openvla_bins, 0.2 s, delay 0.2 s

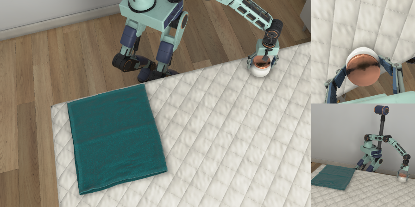R 551 -201 1643, 8 47 88, -100 -1 9, 105. Camera 2039, -8 -48 -88

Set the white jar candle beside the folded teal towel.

98 130 120 129 131 133 171
